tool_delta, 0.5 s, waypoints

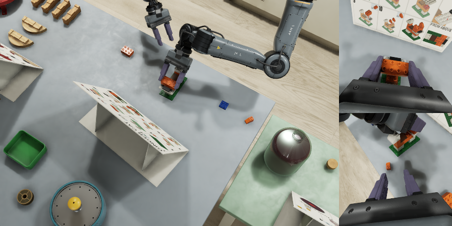R -11 1390 1048, 32 75 -58, -88 0 -48, 42. L 5 1401 849, -39 65 -65, -85 0 52, 63. Camera 1484, 0 89 45, 100 0 0

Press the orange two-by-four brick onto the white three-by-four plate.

R499499499500500500500 L505499497500499500489
